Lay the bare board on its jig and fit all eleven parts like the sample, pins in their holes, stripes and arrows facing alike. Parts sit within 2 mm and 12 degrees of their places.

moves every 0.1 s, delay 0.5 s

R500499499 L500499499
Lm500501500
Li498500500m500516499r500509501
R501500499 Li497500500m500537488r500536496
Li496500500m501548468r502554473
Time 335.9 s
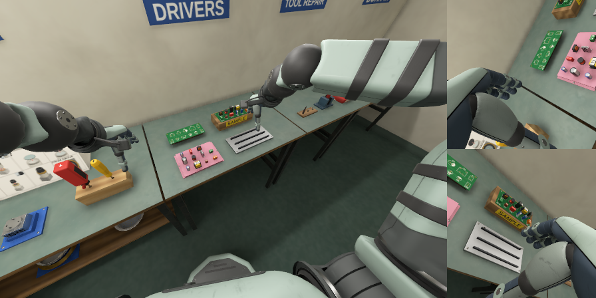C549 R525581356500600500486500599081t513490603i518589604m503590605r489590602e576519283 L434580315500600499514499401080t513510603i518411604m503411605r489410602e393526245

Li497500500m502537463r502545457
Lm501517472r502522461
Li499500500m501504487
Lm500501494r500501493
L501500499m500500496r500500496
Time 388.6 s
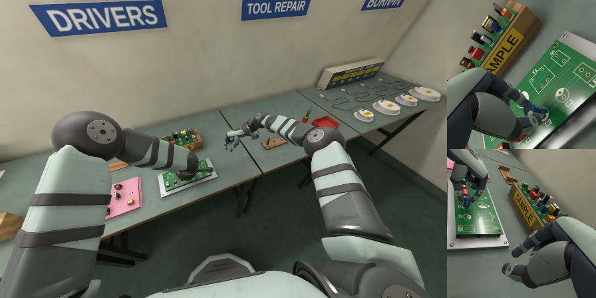C549 R505636369475590465407488535004t513527604i513551606m506537562r491534555e563572315 L460651342500600499540500408004t514474604i514451605m506463553r491464547e442546295

Lt500501500i500499500
hold
Lt500501500i500499500
Lt500501500i500499500
L500498499t500505500i500495500m500500501
L498495498500501500500t500506500i500492500m500500502r500501504
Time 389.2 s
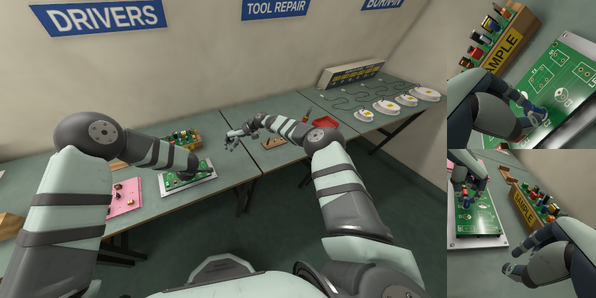C549 R505636369475590465407488535004t513527604i513551606m506537562r491534555e563572315 L460652342500600500540500408005t514474604i513450606m506463553r491464547e442547295

L491486495500507500500i499493500m500501506r500502505
L482478491500516500500t499502500m500500506r500502506
L470482485500527500500m500500505r500501504
L460492480500536500500m500500505r500501503e441482473
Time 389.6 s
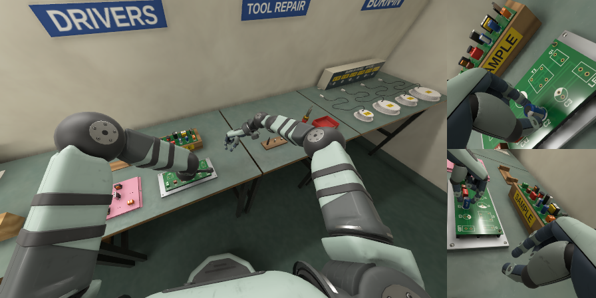C549 R505636369475590465407488535004t513527604i513551606m506537562r491534555e563572315 L460652342500600500540500408008t514476604i513448606m506463553r491464547e442547295

L455498478500541500500m500501503r500500502e448486471
L456499479500542500500m500500502e458491474
L456498479501543500500r500500501e458501476
L454498478501546500500
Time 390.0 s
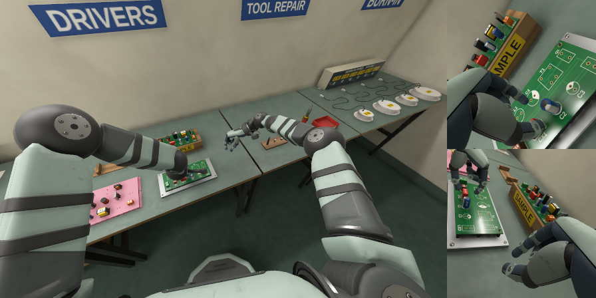C549 R505636369475590465407488535004t513527604i513551606m506537562r491534555e563572314 L455646340500600499525499403017t513482604i513441606m506463558r491466552e436541292

L451498476501549500500
L449499475501549500500
L450500474500549500500
L452500475499549501500
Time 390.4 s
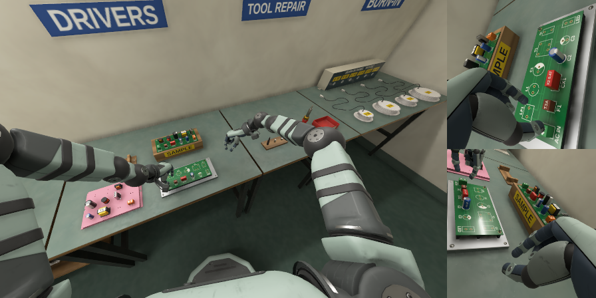C549 R505636369475590465407488535004t513527604i513551606m506537562r491534555e564572315 L438645331499600499468498405017t513481604i513441606m506464562r491466555e415534281

L452500475499549501500
L452499474499548500500
L451500473499548500500
L451500474500548501500
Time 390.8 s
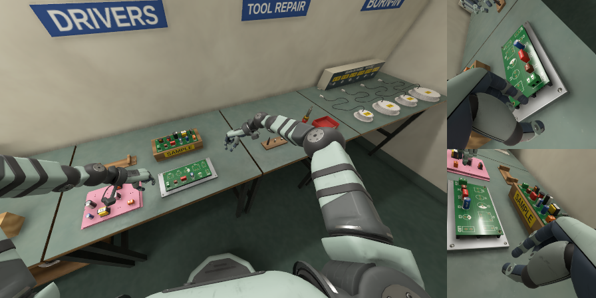C549 R505636370475590465407488535004t513527604i513551606m506537562r491534555e564572315 L417645322500600501415500447017t513481604i513441606m506463562r491466555e400538272

L452499475500548501500
L452499475499548501500
L455502477499546501500
L462509480500539500500
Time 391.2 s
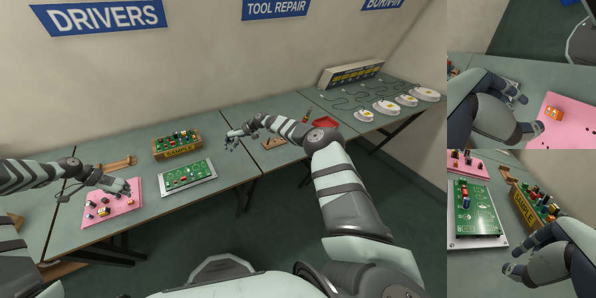C549 R505636369475590465407488535004t513527604i513551606m506537562r491534555e564572315 L396645312500600500401500514017t513481604i513441606m506463562r491466555e396547275

L473514485500528500500
L487514491500514500500
L498510497500505501500
hold
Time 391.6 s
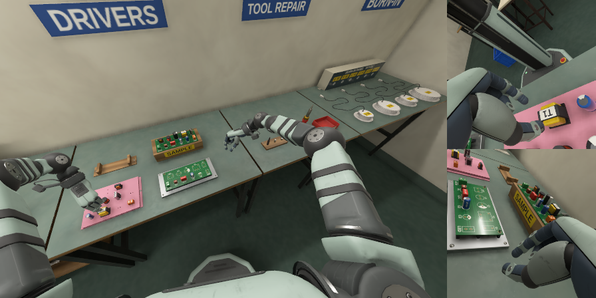C549 R505636369475590465407488535004t513527604i513551606m506537562r491534555e564572315 L375645302500600500433500574017t513481604i513441606m506463562r491466555e396557280

L502500499
hold
hold
hold
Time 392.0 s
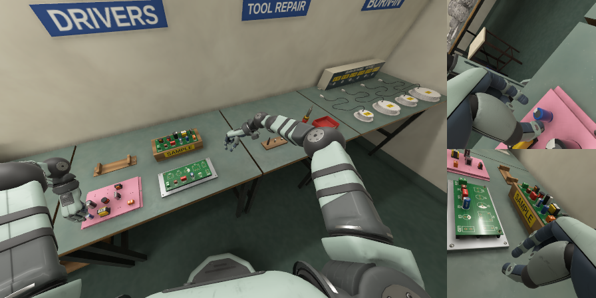C549 R505636369475590465407488535004t513527604i513551606m506537562r491534555e564572315 L365650297501600500462500592017t513481604i513441606m506463562r491466555e398566283

hold
L503499498
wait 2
L502499499
hold
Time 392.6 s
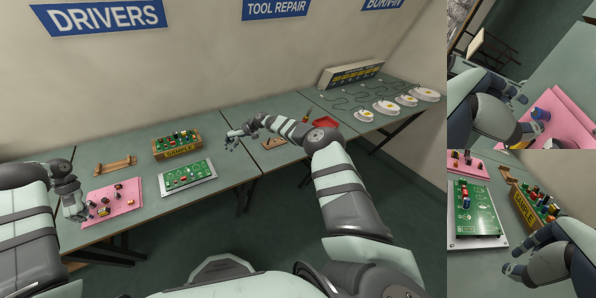C549 R505636369475590465407488535004t513527604i513551606m506537562r491534555e564572315 L365651297500600500462500592017t513481604i513441606m506463562r491466555e398567284

Lt500499500i500502500
L502503499t500496500i500505500
L501508499t500495500i500506500
L501510499i500506500
L500508499t500496500i501506500
L501504498t500496500i501506500
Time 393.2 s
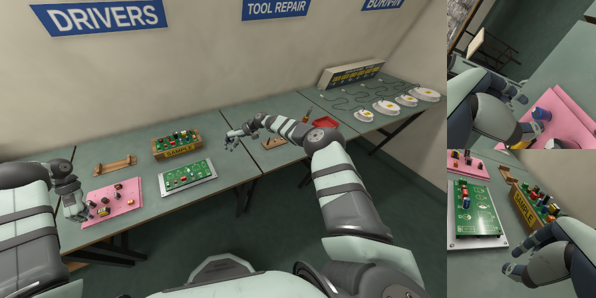C549 R505636369475590465407488535004t513527604i513551606m506537562r491534555e564572315 L366651297500600500462500592017t513481604i513441606m506463562r491466555e399567285

L502501498i501506500
Lt499500500i500502499
Lt500496499i500506498
Lt501491497i502509496m500500498r500500498
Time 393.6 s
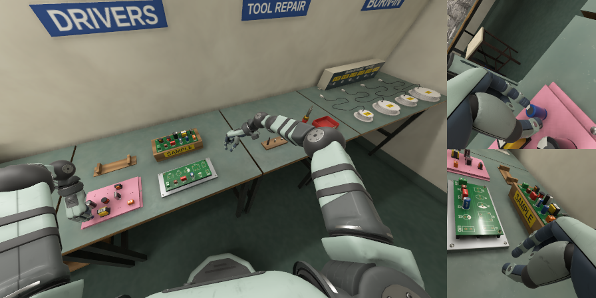C549 R505636369475590465407488535004t513527604i513551606m506537562r491534555e564572315 L366654298500600500462500592009t513477604i513447606m506463562r491466555e398569284

Lt501488496i502511496m500500497
L501497499r500500497
L501495499t501489497i501511496m500500497
L501493498r500500498
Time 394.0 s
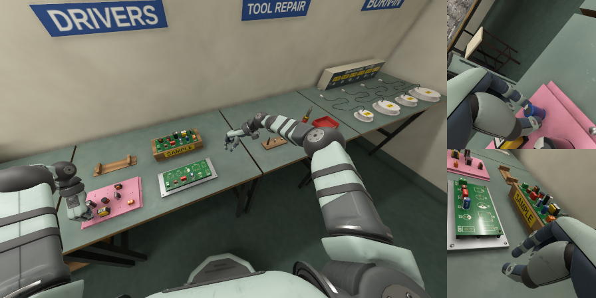C549 R505636369475590465407488535004t513527604i513551606m506537562r491534555e564572315 L366655297500600500462500592006t513476605i513450606m506463562r491466555e398570285

L501490498m500500497r500500498
L503480499500498500500
L507470501500495500500m500500497r500500498
L522470508500482500500
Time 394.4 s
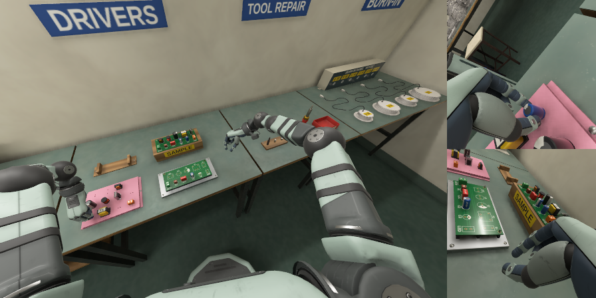C549 R505636369475590465407488535004t513527604i513551606m506537562r491534555e564572315 L366655298500600500462500592004t513474604i514451605m506463559r492466553e398570284

L540479517500467500500m500500498r500499498
L551488522500457500500
L554495523500454499500m500499498r500499498
L555498524500453499500
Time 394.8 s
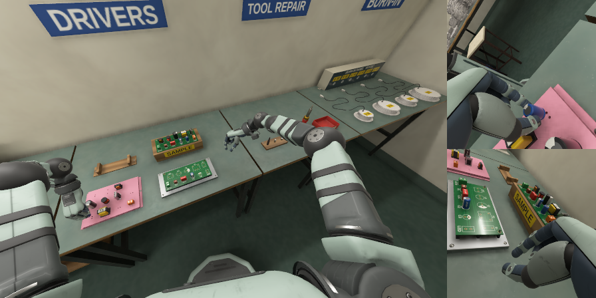C549 R505636369475590465407488535004t513527604i513551606m506537562r491534555e564572315 L366649298500600500460500592004t513474604i513451605m506463556r492466551e399566284

L554499524500453499500
L554499524501453500500
L554499523501453500500r500499499
L554498524500454500500
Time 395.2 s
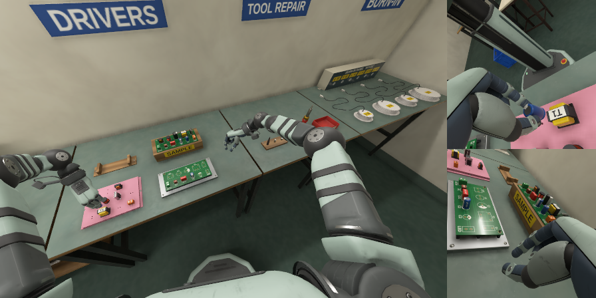C549 R505636369475590465407488535004t513527604i513551606m506537562r491534555e564572315 L382641305499600500422500562004t513474604i513451605m506463554r491465549e397554280

L554499524500454499500
L554499524501453499500
L553499524501453500500
L552498524501454500500
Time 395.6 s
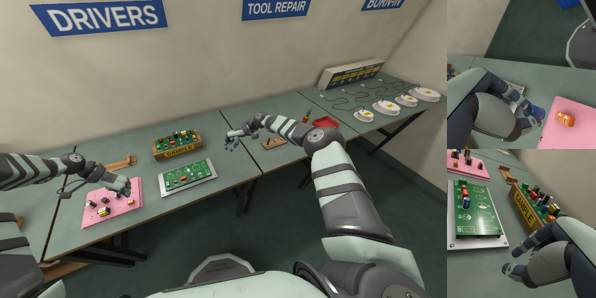C549 R505636369475590465407488535004t513527604i513551606m506537562r491534555e564572315 L405642316500600500400500499005t513474604i513451605m506462553r491465547e399544276

L552499524500454500500e544491520
L551500523500455500500e548496522
L550500522501457500500e547505524
L549500522501457500500e551514526
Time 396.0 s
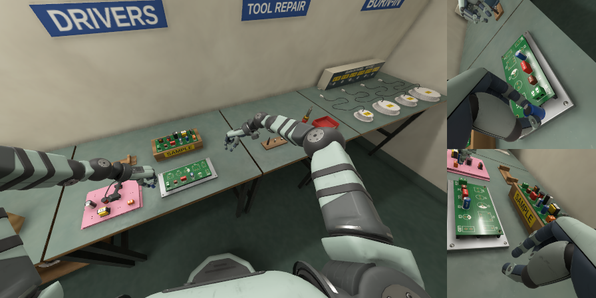C549 R505636369475590465407488535004t513527604i513551606m506537562r491534555e564572315 L428642326500600499422500437005t513474604i513451605m506462553r491464547e405536275

L549501523501456499500e565520526
L544507520501461499500e567526522
L530517512501473500500
L514520505500485500500
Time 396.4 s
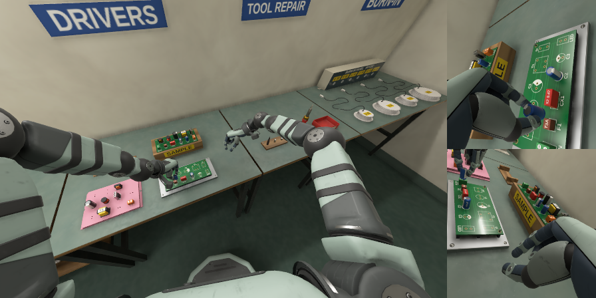C549 R505636369475590465407488535004t513527604i513551606m506537562r491534555e563572315 L449642335499600498476498403005t513474604i513451605m506462553r491464547e421531282

L503513501
hold
L498500499501500500500
hold
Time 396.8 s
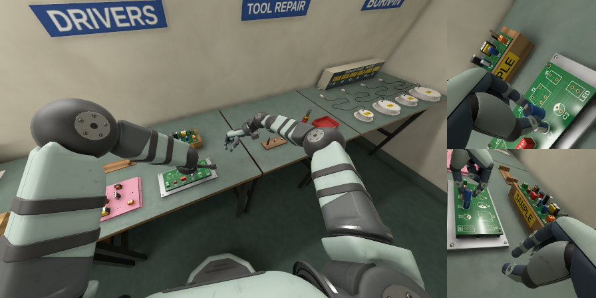C549 R505636369475590465407488535004t513527604i513551606m506537562r491534555e563572315 L467644344500600500531500405005t513474604i513451605m506462553r491464547e445538291

hold
hold
hold
hold
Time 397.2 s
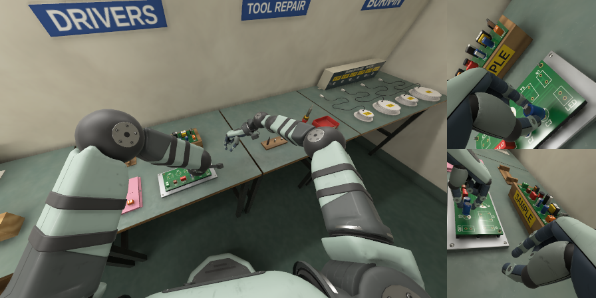C549 R505636369475590465407488535004t513527604i513551606m506537562r491534555e564572315 L470649345500600500539500408005t513474604i513451605m506462553r491464547e453544294

L498499499
L497499499
hold
hold
hold
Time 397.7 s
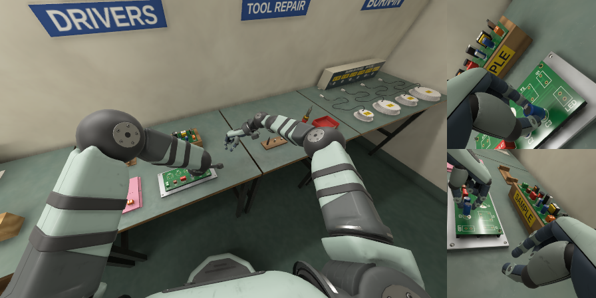C549 R505636369475590465407488535004t513527604i513551606m506537562r491534555e563572315 L470649345500600500539500408005t513474604i513451605m506462553r491464547e453545294

L499500499
L499501500500499500500
L498503500500498500500
L499503499500498500500
L499503499
L499503499
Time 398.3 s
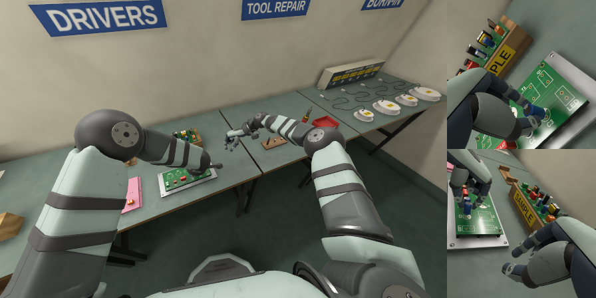C549 R505636369475590465407488535004t513527604i513551606m506537562r491534555e563572315 L469649345500600500539500408005t513474604i513451605m506462553r491464547e452544294

L499503499
hold
hold
hold
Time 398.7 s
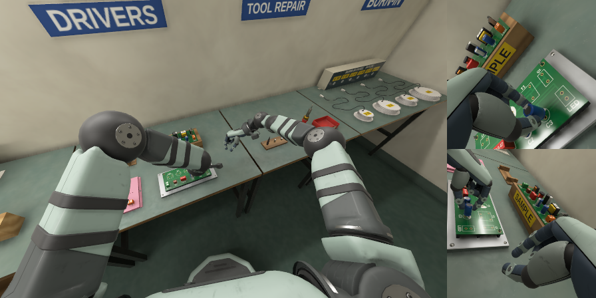C549 R505636369475590465407488535004t513527604i513551606m506537562r491534555e563572315 L469650346500600500541500409005t513474604i513451605m506462553r491464547e453546294

L499500498t501493498i501507498
L499501499t500498500i500502500
L499501499t500501500i500499500
hold
Lt500501500
Lt500501500i500499500
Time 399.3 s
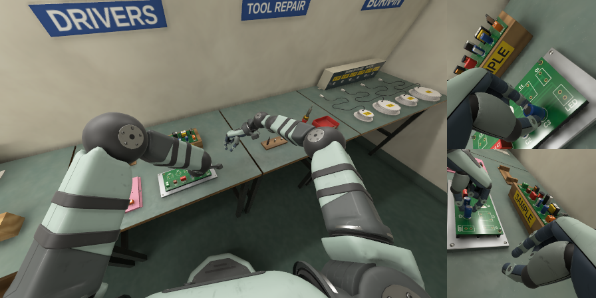C549 R505636369475590465407488535004t513527604i513551606m506537562r491534555e563572315 L469651346500600500541500409005t513474604i513451605m506462553r491464547e453547295

L499498499t500504500i499496500
L498495498500501500500t500508500i499490500m500502503r500501503
L492486495500505500500t500509500i499489500m500501503r500502505
L483479491500511500500t500505500i500492500m500501506r500502507
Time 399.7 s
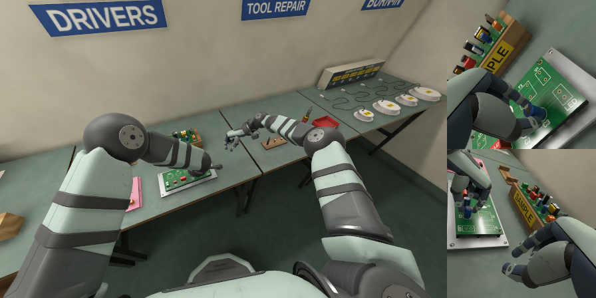C549 R505636369475590465407488535004t513527604i513551606m506537562r491534555e563572315 L469652346500600500541500409007t512476604i513450606m506462553r491464547e453547295

L465483483500522500500m499500505
L450493475500531500500m499500505r500500504
L445499472500534500500m500500504
L446500473500534500500m500500502
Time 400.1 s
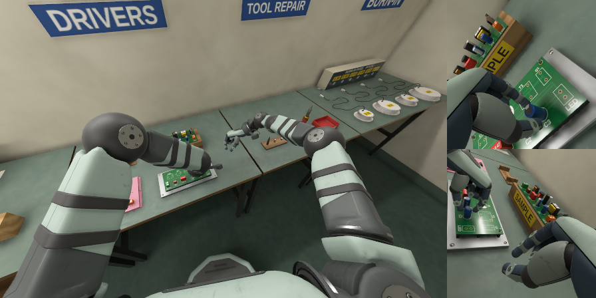C549 R505636369475590465407488535004t513527604i513551606m506537562r491534555e563572315 L468651346500600500541500409013t512479604i513446605m506462553r491464547e453546295

L448500474500535500500m500500502
L448500473501536500500
L447500472501537500500
L445501472500538500500
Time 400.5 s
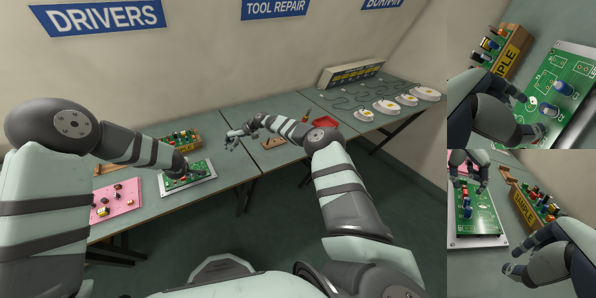C549 R505636369475590465407488535004t513527604i513551606m506537562r491534555e563572315 L455645340499600500513500401021t512484604i513438606m505464559r492466554e434536289

L445501472500538501500
L445501472500538501500
L452506474500534501500
L461513479500527500500
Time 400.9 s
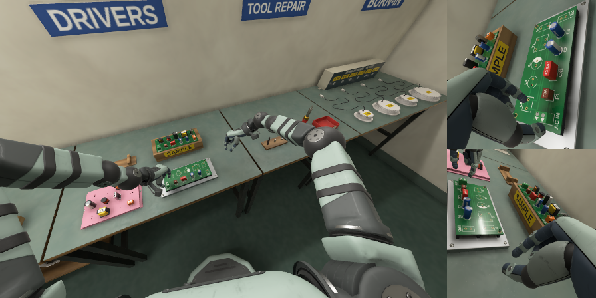C549 R505636369475590465407488535004t513527604i513551606m506537562r491534555e564572315 L434646329500600499464499407021t512484604i513438606m505464562r492466555e404537275

L477516486499517500500
L491513494
L500507498500502501500
L502502499
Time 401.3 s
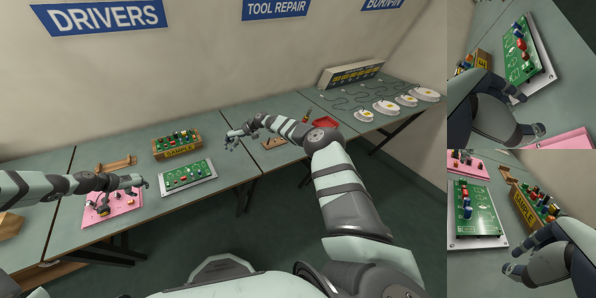C549 R505636370475590465407488535004t513527604i513551606m506537562r491534555e564572315 L411646318500600500421500438021t512484604i513437606m505464562r492466555e391540264

hold
hold
hold
hold
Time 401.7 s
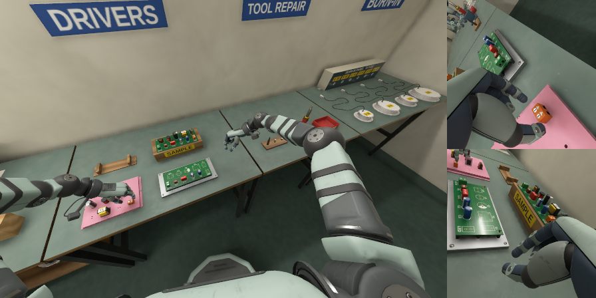C549 R505636370475590465407488535004t513527604i513551606m506537562r491534555e564572315 L400652312500600500408500461021t512484604i513437606m505464562r492466555e389547266

L502499499
L503499499
hold
L502499500
hold
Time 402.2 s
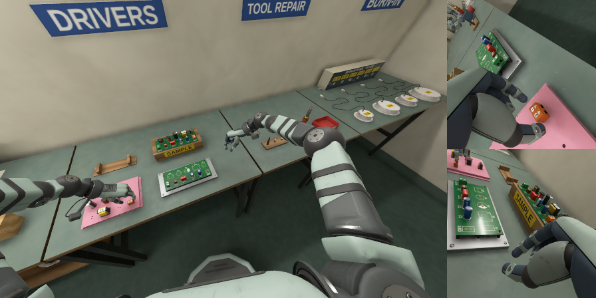C549 R505636370475590465407488535004t513527604i513551606m506537562r491534555e564572315 L399653312500600500408500462021t512484604i513437606m505464562r492466555e389548266

hold
L501504500t500498500i500502500
L501510500t500495500i500506500
L500511500
